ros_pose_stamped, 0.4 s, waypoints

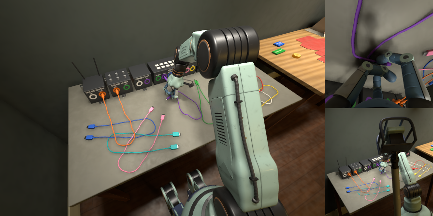R 515 -85 8, -8 22 -97, -30 92 24, 14, tips 0 29 102, 8 -1 129, -8 -2 129. Base. Camera 48 180 589, 56 -25 -79, -41 -91 0
pose: {position: {x: 0.5152, y: -0.0852, z: 0.0083}, orientation: {x: 0.157, y: -0.980, z: -0.117, w: 0.020}}
gripper: {position: 0.0136}
thumb: {thumb_x: 0.0000, thumb_y: 0.0286, thumb_z: 0.1025}
index: {index_x: 0.0076, index_y: -0.0013, index_z: 0.1292}
middle: {middle_x: -0.0080, middle_y: -0.0016, middle_z: 0.1291}
base: {forward: 0.0000, left: 0.0000, turn_left: 0.000}

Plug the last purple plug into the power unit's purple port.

pose: {position: {x: 0.5153, y: -0.0852, z: 0.0163}, orientation: {x: 0.159, y: -0.980, z: -0.117, w: 0.020}}
gripper: {position: 0.0149}
thumb: {thumb_x: 0.0000, thumb_y: 0.0285, thumb_z: 0.1022}
index: {index_x: -0.0094, index_y: -0.0013, index_z: 0.1173}
middle: {middle_x: 0.0090, middle_y: -0.0017, middle_z: 0.1172}
base: {forward: 0.0000, left: 0.0002, turn_left: 0.000}
